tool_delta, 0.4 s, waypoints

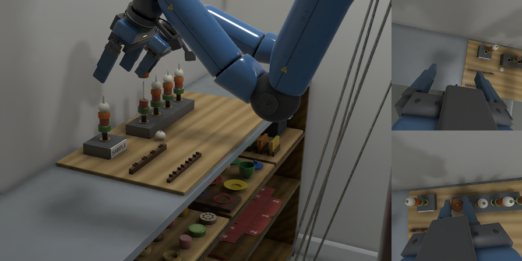R -137 450 1622, -54 82 20, 35 0 94, 30. L -168 343 1241, -46 87 21, 42 0 91, 94. Base. Camera 651, 1 36 93, 100 -2 0

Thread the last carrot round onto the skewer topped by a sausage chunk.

R489499518500499501492 L500500501500500500500 B500500500
